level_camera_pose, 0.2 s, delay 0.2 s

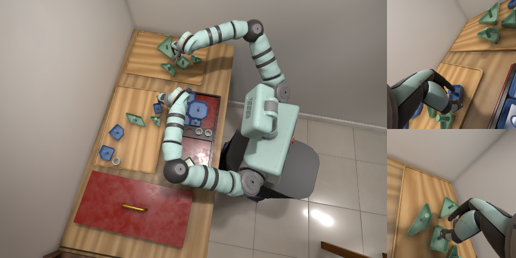R -61 850 674, 0 100 -1, -52 0 85, 13, tips 13 21 104, 13 57 106, 6 36 62. L -111 900 427, 1 100 0, 86 -1 -51, 13, tips 13 -21 105, 13 -58 106, 6 -36 62. Base. Camera 978, 3 95 31, 100 -3 0
R485713418500600499448500585013t500500500i500500500m500500500 L472725357501600500586499449013t500500500i500500500m500500500 B500500500

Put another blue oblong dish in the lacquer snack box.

R485713419500600500448500585013m500500499 L461728357500600500587500451014
